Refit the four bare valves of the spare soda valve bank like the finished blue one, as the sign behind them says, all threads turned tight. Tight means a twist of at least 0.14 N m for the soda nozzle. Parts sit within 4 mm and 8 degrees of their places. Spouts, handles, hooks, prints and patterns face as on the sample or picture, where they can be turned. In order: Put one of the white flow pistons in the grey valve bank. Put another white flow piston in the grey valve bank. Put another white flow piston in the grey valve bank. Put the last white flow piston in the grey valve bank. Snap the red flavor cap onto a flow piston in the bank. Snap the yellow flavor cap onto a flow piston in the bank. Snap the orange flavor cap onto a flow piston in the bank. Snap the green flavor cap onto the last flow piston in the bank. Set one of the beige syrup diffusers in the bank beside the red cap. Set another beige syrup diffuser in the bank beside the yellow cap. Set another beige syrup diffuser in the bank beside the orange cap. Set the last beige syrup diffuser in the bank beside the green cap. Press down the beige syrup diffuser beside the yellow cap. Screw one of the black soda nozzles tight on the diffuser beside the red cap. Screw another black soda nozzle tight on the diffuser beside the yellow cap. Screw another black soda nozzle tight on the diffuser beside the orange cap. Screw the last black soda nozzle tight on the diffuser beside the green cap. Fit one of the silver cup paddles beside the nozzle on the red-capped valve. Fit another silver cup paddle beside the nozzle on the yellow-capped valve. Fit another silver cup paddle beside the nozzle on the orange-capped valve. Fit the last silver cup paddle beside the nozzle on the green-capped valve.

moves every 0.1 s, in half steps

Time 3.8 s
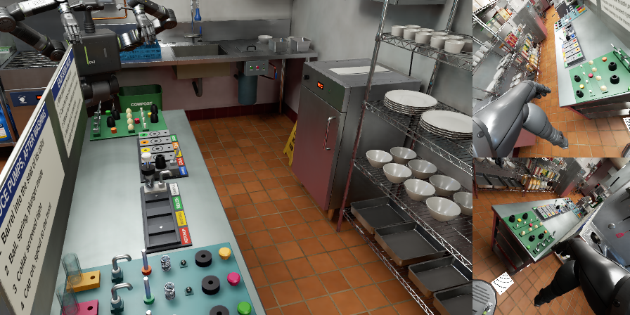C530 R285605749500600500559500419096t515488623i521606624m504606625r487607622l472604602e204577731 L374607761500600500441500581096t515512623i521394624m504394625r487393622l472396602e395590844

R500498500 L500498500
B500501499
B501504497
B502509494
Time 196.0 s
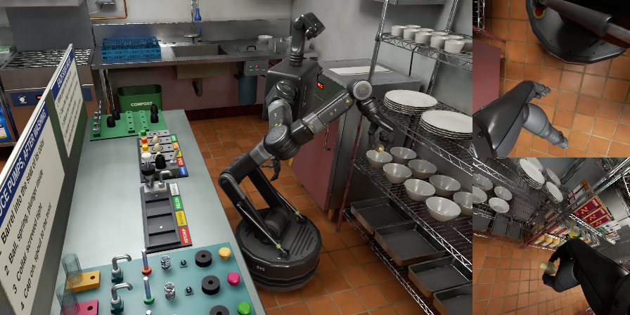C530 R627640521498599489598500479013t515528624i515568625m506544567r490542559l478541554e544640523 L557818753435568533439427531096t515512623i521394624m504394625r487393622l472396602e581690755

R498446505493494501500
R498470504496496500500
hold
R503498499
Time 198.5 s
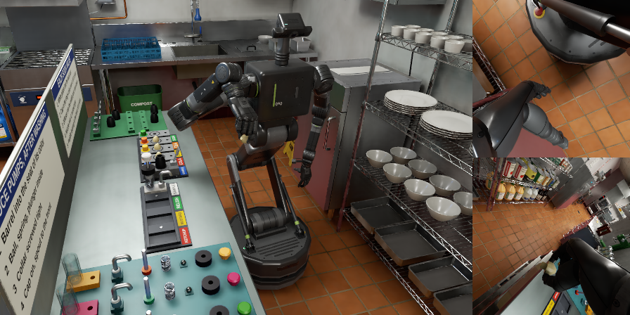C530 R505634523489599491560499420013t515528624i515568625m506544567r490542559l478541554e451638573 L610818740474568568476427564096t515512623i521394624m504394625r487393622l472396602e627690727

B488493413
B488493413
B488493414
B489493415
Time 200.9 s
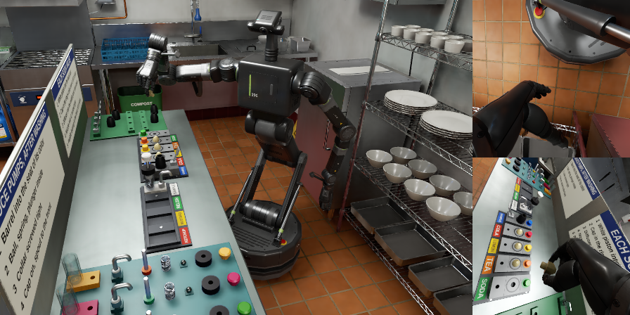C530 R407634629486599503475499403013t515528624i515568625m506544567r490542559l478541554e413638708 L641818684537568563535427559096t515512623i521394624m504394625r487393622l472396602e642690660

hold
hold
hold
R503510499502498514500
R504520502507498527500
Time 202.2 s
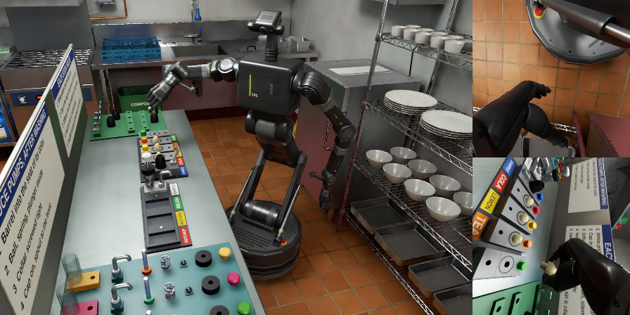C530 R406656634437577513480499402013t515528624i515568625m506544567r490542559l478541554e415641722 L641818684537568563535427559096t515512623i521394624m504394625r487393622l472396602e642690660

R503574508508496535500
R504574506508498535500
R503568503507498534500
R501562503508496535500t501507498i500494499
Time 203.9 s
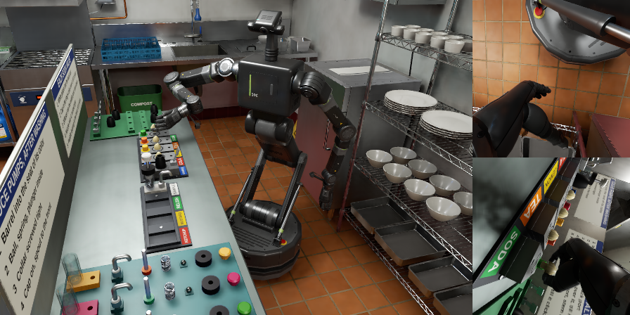C530 R406681637408537515484502401012t516529624i515569625m506544567r490542559l478541554e419654722 L641818684537568563535427559096t515512623i521394624m504394625r487393622l472396602e642690660

hold
hold
R501510498t499505499r500500501
R500518500
R500520500
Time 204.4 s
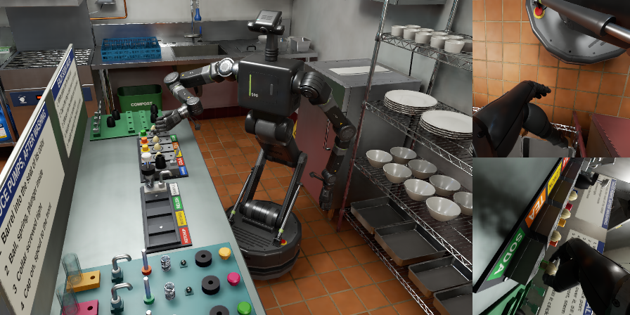C530 R406683637408537515484502401012t515529624i515569625m506544567r490542560l478541554e419655722 L641818684537568563535427559096t515512623i521394624m504394625r487393622l472396602e642690660

R499516497
R499514497
R499512497
R499512497t502506499i501493499r500500499
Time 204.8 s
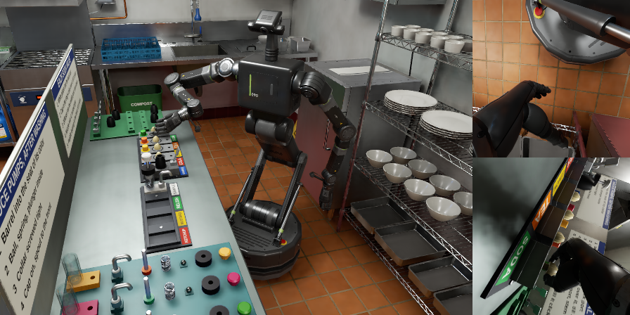C530 R406686637408537515484501401012t513529624i515568625m506544567r490542560l478541554e419656722 L641818684537568563535427559096t515512623i521394624m504394625r487393622l472396602e642690660

R499510497t503508498i501492498m500501499l500500499
R500508500t504509498i502491498m500501498r500501498l500501498
R500506500t504510497i502491498m500501498
R501506498501500498500t505511497i502490498m500500498r499501498l500501498
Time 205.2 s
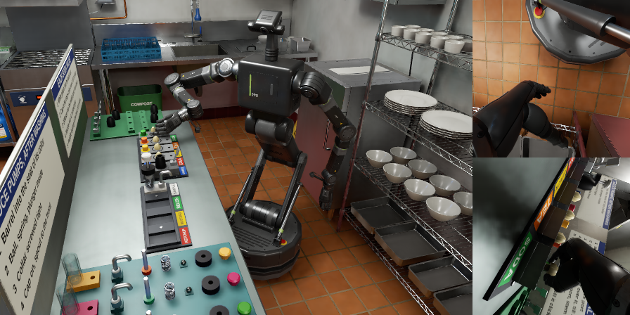C530 R406686637408537515484501401012t513529624i515568625m506545564r490542558l478542552e419656722 L641818684537568563535427559096t515512623i521394624m504394625r487393622l472396602e642690660

Rt505512497i502489497
Rm500500499
R500502500
R500498500
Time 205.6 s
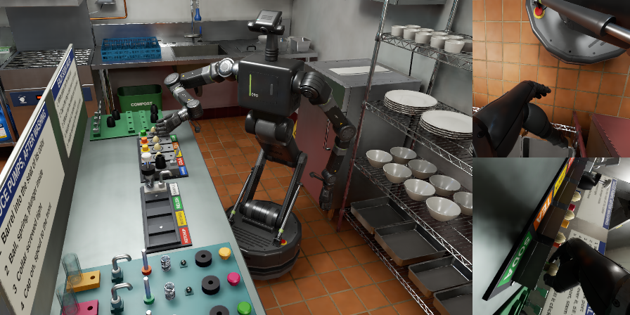C530 R406686637408537515484501401012t513529624i515568625m506545563r489543557l478542551e419656722 L641818684537568563535427559096t515512623i521394624m504394625r487393622l472396602e642690660

R503494499
R504494500
hold
Rt502509498i501491498r500501499
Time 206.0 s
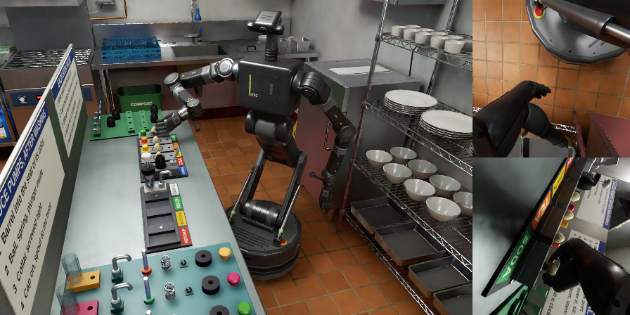C530 R406685637409537515484501401012t516529624i516568625m506545563r489543556l478542551e419656722 L641818684537568563535427559096t515512623i521394624m504394625r487393622l472396602e642690660

Rt501506499i500494499
Rt500504499i500495499m500500501r500500501l501499501
Rm500500502r500499502l501499502
R502500496t500505499m500499503r500499502
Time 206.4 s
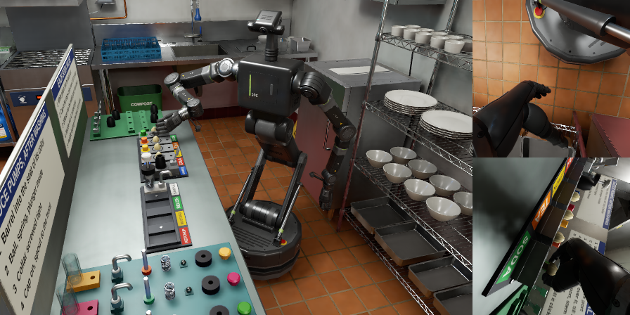C530 R407685637408537515484502401013t516529624i515569625m506545565r490542558l478541552e419656722 L641818684537568563535427559096t515512623i521394624m504394625r487393622l472396602e642690660

R502504496r500499502
R499506497
R499508497
Rt502507498i501494499
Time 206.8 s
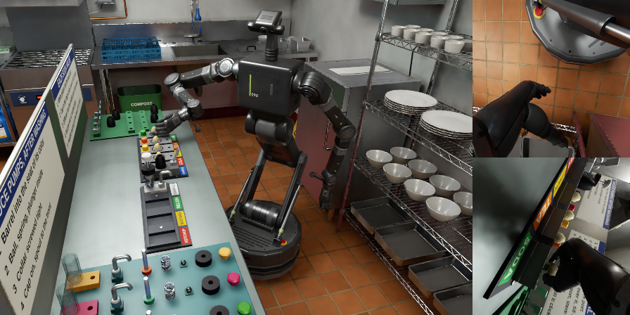C530 R406686637408537515484501401012t514529624i515569625m506544566r490542559l478541553e419656722 L641818684537568563535427559096t515512623i521394624m504394625r487393622l472396602e642690660

R501506498t502508498i501492499m500501499r500500499
Rt502509498i501491498r500501498l500500499
Rt503510498i502490498m500501498
Rt503511497i502488497r500501498l500501499
R503500499m500500498l500501499
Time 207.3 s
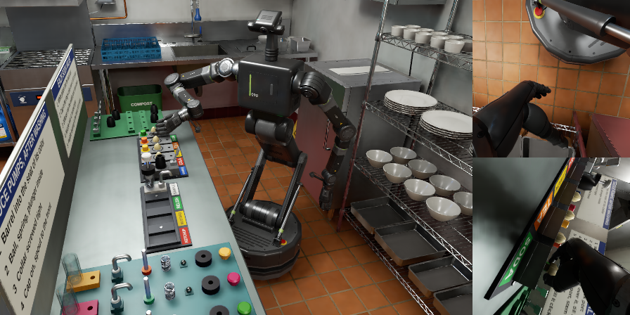C530 R406686637408537515484501401012t514529624i515568625m506545564r490543557l478542552e420656722 L641818684537568563535427559096t515512623i521394624m504394625r487393622l472396602e642690660

R503496499t502508498i501491498m500500499
Rt501503500i501497500m500500501r500500501l500499500
Rt499499500i500501500m500500501l500499501
Rt499499500i500501500
R501498498t499498500i500502500
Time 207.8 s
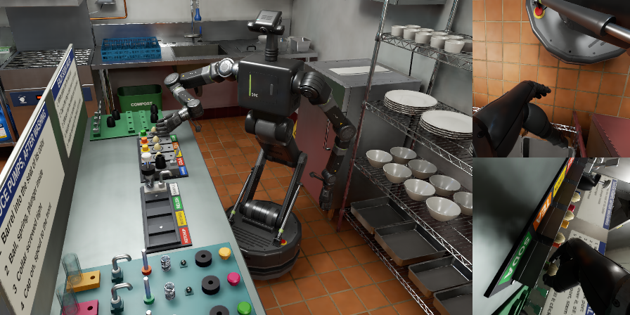C530 R407686637409537515484501401015t514528624i515570626m506545564r490543558l478541552e419656722 L641818684537568563535427559096t515512623i521394624m504394625r487393622l472396602e642690660

Rt500497500i500502500
Rt500494500i500504500m500500502r500499501l501500501
Ri500502500m500499505r500498503l501499504
Rt501496500m500499507r500499503
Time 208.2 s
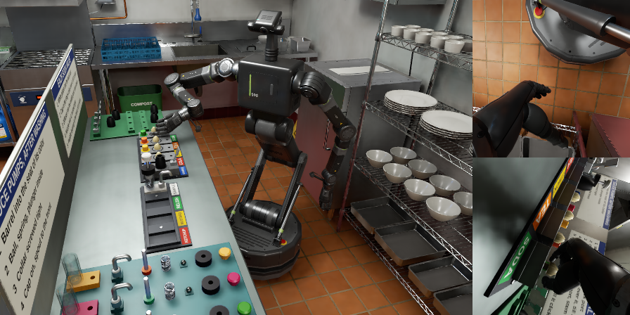C530 R407686637409537515484502401021t514522624i515574626m506544568r490541560l478540555e419656722 L641818684537568563535427559096t515512623i521394624m504394625r487393622l472396602e642690660

Rm500500506l500500503
Rm500500504r500500502l500500503
Rr500500502l500500502
Rm500500502r500500502
Rr500500502l501500501
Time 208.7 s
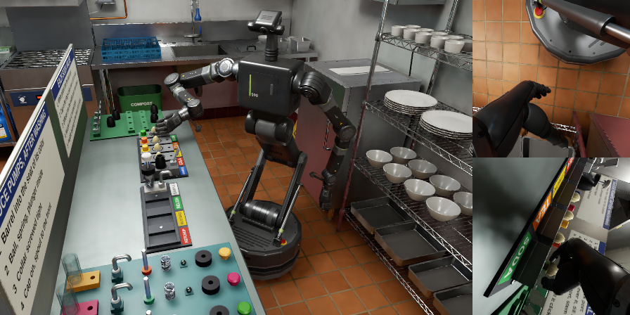C530 R407686637409537515484501401022t515521624i515574626m506544573r490541563l478540558e419656722 L641818684537568563535427559096t515512623i521394624m504394625r487393622l472396602e642690660

Rr500500502
R499498497t500498500
R498490495r500499501l500499501
R500480491r500499501
R501462494r500499501
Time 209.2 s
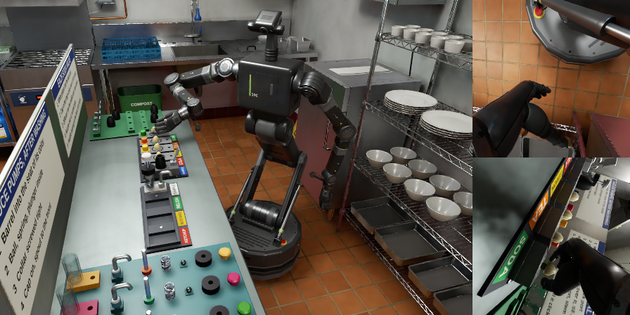C530 R407684637408537515484502401024t515520624i515574626m506544574r490540565l478539559e419656722 L641818684537568563535427559096t515512623i521394624m504394625r487393622l472396602e642690660

R500450496499500497500e491476500
R497458497498500486500e491466505
R496476498495502472500
R496488498494502464500
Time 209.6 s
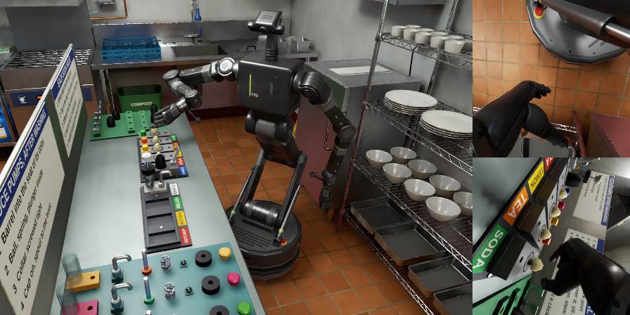C530 R407676636413546515484501401024t515519624i515574626m506544574r490540566l478539560e418650722 L641818684537568563535427559096t515512623i521394624m504394625r487393622l472396602e642690660

R496490500494500464500
R494490499494500464500
R495488498494500464500
R495488498492500464500
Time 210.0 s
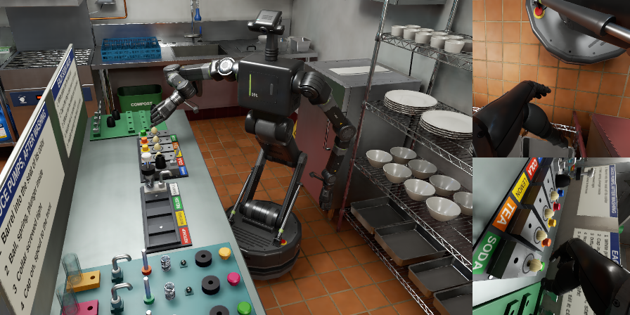C530 R406675636428568513484501401024t515519624i515574626m506544574r490540566l478539560e417643727 L641818684537568563535427559096t515512623i521394624m504394625r487393622l472396602e642690660

R496488500492500464500
R494488499494500464500
R494488499494500464500
R494488499494502464500
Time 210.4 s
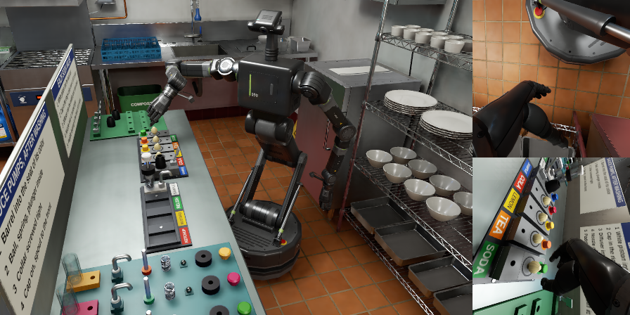C530 R406674637447585509485501401024t515519624i515574626m506544574r490540566l478539560e418636732 L641818684537568563535427559096t515512623i521394624m504394625r487393622l472396602e642690660

R494488499494502464500
R494490499494500464500
R492492499492500464500
R492494499492500464500
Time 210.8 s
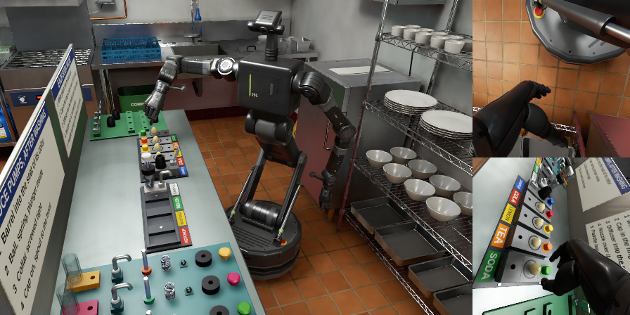C530 R405672637471596505484500401024t515519624i515574626m506544574r490540566l478539560e419632735 L641818684537568563535427559096t515512623i521394624m504394625r487393622l472396602e642690660

R495498498494500464500
R495502498494500464500
R495504498495500467500
R496502498497500479500
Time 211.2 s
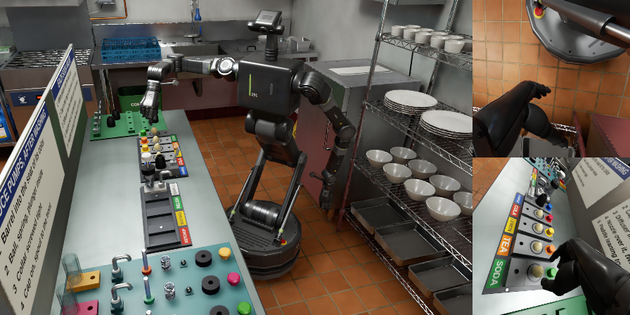C530 R405672637496600501484500401024t515519624i515574626m506544574r490540566l478539560e420630736 L641818684537568563535427559096t515512623i521394624m504394625r487393622l472396602e642690660

hold
hold
hold
hold
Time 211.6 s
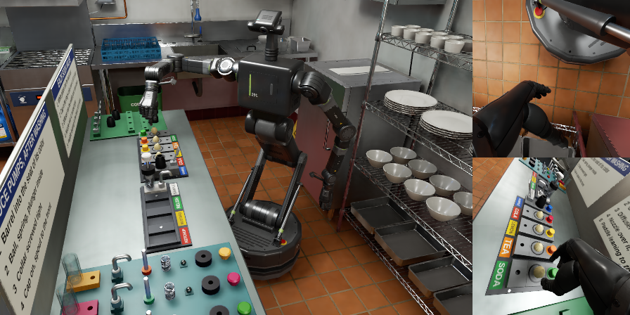C530 R405673637500600500484500401024t515519624i515574626m506544574r490540566l478539560e420630737 L641818684537568563535427559096t515512623i521394624m504394625r487393622l472396602e642690660

hold
hold
R502500496
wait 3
Rt500499500i500502500m500500501
Rt500493501i501510501m499501512
Rt500482501i504519501m498510532
Rt500474499i507525499m498539546
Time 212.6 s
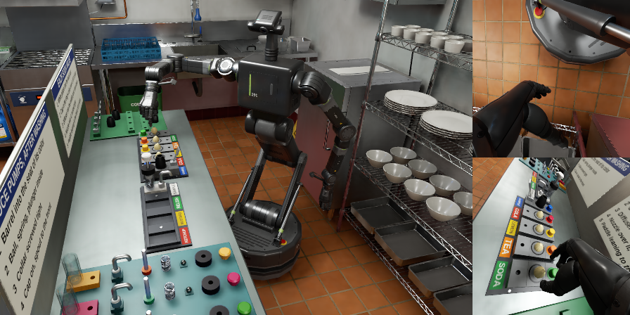C530 R405673637500600500484500401038t515511625i516585627m506545590r490540566l478539560e420630737 L641818684537568563535427559096t515512623i521394624m504394625r487393622l472396602e642690660

Rt500476498i506519498m501558536
Ri505512498m502545516
Rm502527502
hold
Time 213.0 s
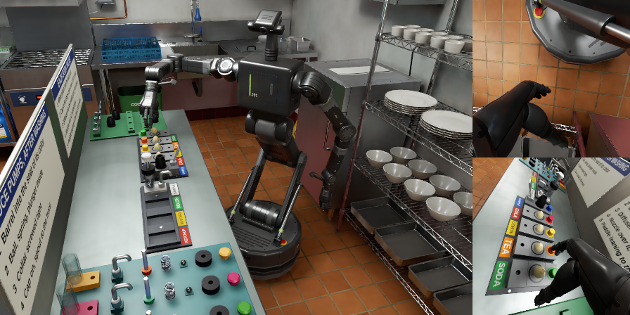C530 R405673637500600500484500401096t515488623i523604625m506602626r490540566l478539560e420630737 L641818684537568563535427559096t515512623i521394624m504394625r487393622l472396602e642690660

hold
hold
R501504498t500510501i500495500m500494499
R503508499t500515501i500489500m500489499
